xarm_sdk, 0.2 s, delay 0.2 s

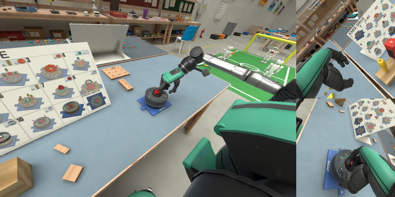R 389 -452 889, 0 -1 -100, 41 91 0, 9, tips 18 30 107, 18 64 108, 7 43 74, -10 40 66, -22 39 60. L 403 348 1120, 17 -6 -98, -92 34 -18, 40, tips 15 -19 125, 23 -75 126, 6 -74 125, -10 -41 66, -21 -39 60. Base. Head -42 33. Camera 157 -59 1230, 50 -56 -67, -65 -75 14
right.set_servo_cartesian([389.1, -452.3, 888.9, -179.7, 0.1, 155.5])
right.set_gripper_position(80)
right.move_thumb(17.8, 29.7, 106.6)
right.move_index(17.8, 64.0, 108.0)
right.move_middle(6.6, 43.4, 73.8)
right.move_ring(-10.0, 40.1, 66.0)
right.move_little(-21.7, 39.1, 59.5)
left.set_servo_cartesian([403.1, 347.9, 1119.8, -169.7, 0.0, -110.0])
left.set_gripper_position(357)
left.move_thumb(14.7, -19.2, 124.5)
left.move_index(23.3, -74.7, 125.7)
left.move_middle(5.9, -74.3, 125.2)
left.move_ring(-9.7, -40.6, 65.8)
left.move_little(-20.9, -38.7, 59.8)
base.move(0.0, 0.0, 0.0)
head.move(-41.7, 33.2)

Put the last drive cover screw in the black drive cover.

right.set_servo_cartesian([387.6, -452.9, 893.3, -178.1, 2.6, 130.5])
right.set_gripper_position(83)
right.move_thumb(17.9, 29.3, 106.6)
right.move_index(17.8, 64.2, 108.0)
right.move_middle(6.5, 44.0, 73.0)
right.move_ring(-10.0, 40.2, 66.1)
right.move_little(-21.5, 39.1, 59.4)
left.set_servo_cartesian([402.8, 348.0, 1119.9, -169.6, 0.0, -110.0])
left.set_gripper_position(355)
left.move_thumb(14.8, -19.2, 124.5)
left.move_middle(5.4, -74.0, 125.1)
left.move_ring(-9.7, -40.7, 65.6)
left.move_little(-20.7, -38.6, 59.8)
base.move(0.0, -0.2, 0.0)
